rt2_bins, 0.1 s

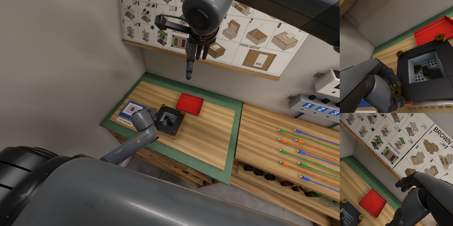R 502 49 454, 0 0 -100, 100 0 0, 96, tips 17 -13 122, 29 106 123, 6 107 125, -18 107 121. L 432 206 101, 0 -3 -100, -96 -29 1, 18, tips 17 -29 123, 25 -63 124, 6 -63 124, -13 -42 57. Base. Head 16 56. Camera 118 20 713, 54 15 -83, 28 -96 0

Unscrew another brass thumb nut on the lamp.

0 128 128 128 128 128 128 0 128 128 128 128 128 128 128 128 128 128 128 128 128 129 128 128 128 162 247 128 128 128 128 128 128 128 128 128 128 128 128 128 128 128 128 128
